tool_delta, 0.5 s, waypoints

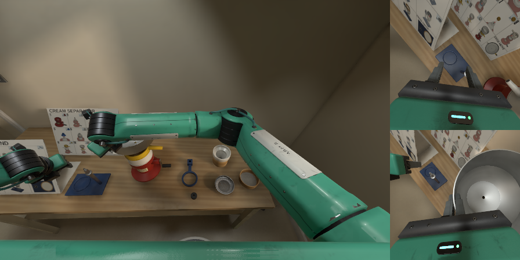R -336 446 337, -43 84 32, 49 -8 87, 4. L -565 540 287, -33 86 38, 73 -2 68, 56. Base. Camera 763, 0 72 70, 100 0 0

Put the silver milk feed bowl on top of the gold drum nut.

R491493518499500499496 L500500500 B500500500
